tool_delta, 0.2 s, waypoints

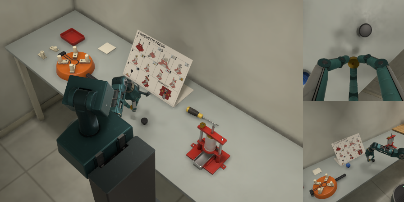R -123 1453 1308, 0 100 0, -68 0 -73, 22, tips 0 -20 152, 17 10 152, -16 9 152. Base. Camera 1537, -1 73 68, 100 1 0

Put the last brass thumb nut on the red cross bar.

R497492477500500496485t500509496i487493493m512493494 B500500500
